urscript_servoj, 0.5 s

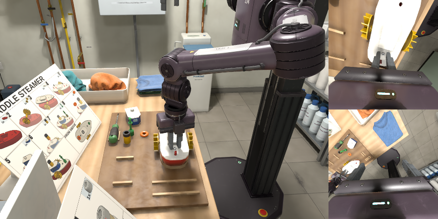R joints 163 29 -129 112 -74 58 -169, 396 -151 437, 0 0 -100, -53 -85 0, 110. L joints 91 68 -108 107 -73 -5 50, 421 333 86, 0 0 -100, -98 -20 0, 16. Torso joints 757. Base. Camera 498 950 615, -6 -84 -53, -100 7 0
servoj([2.8486, 0.5007, -2.2577, 1.9489, -1.2850, 1.0047, -2.9560]) # right
rq_move(0) # right
servoj([1.5900, 1.1904, -1.8891, 1.8745, -1.2793, -0.0801, 0.8770]) # left
rq_move(217) # left
set_torso([0.757])
set_base([0.000, 0.000, 0.0000])

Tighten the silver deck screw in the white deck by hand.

servoj([1.5621, 1.1879, -1.8705, 1.8635, -1.2742, -0.0869, 1.0654]) # left
set_base([0.000, 0.000, 0.0001])
